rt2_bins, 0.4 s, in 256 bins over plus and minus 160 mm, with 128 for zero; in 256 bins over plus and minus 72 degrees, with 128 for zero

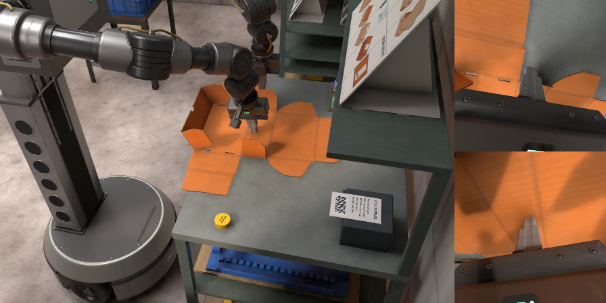R 630 -4 837, 10 25 -96, -99 -4 -11, 0. L 622 162 869, 0 1 -100, 100 3 0, 0. Base. Camera 859 -1053 1725, -21 71 -67, 97 25 -4

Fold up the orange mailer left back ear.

0 128 128 128 128 128 128 254 130 82 129 119 128 128 255 128 128 128
